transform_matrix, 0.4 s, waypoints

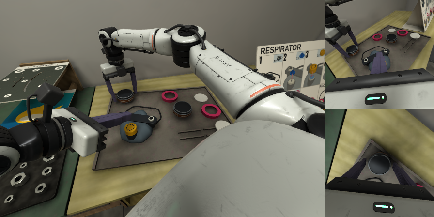R 625 -271 37, 0 0 -100, -13 -99 0, 102. L 398 -159 132, 20 -84 -50, -97 -23 0, 0. Base. Head -44 43. Camera 130 -58 412, 53 -51 -68, -69 -72 0
right matrix: 0.991 -0.132 -0.003 0.625 -0.132 -0.991 -0.001 -0.271 -0.003 0.001 -1.000 0.037; gripper: 0.102
left matrix: 0.119 -0.973 0.196 0.398 -0.488 -0.230 -0.842 -0.159 0.864 0.005 -0.503 0.132; gripper: 0.000
base: 0.000 0.000 0.000
head: -0.768 0.752

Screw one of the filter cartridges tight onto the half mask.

right matrix: 0.991 -0.131 -0.003 0.625 -0.131 -0.991 -0.001 -0.271 -0.003 0.001 -1.000 0.037; gripper: 0.073
